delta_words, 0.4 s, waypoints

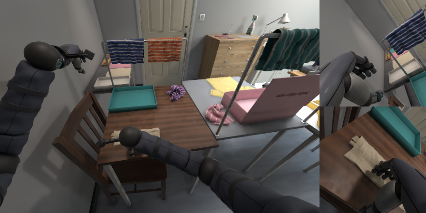R -139 545 348, 1 100 -4, -24 4 97, 84, tips 15 -2 125, 21 96 126, 4 97 125, -13 95 122, -28 96 107. L -336 207 530, -13 82 56, 20 58 -79, 39, tips 15 -20 124, 21 -74 125, 4 -74 125, -13 -75 122, -28 -76 110. Base. Head -9 40. Camera 1358, 0 64 77, 100 0 0

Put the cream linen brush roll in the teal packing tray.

R right 2 up 11 away 69 tipaway 2 cw 6 close 14t500505500i500495500m500494500r500494500l500498501 L right 0t500499500i500501500m500501500r500500500l500500500
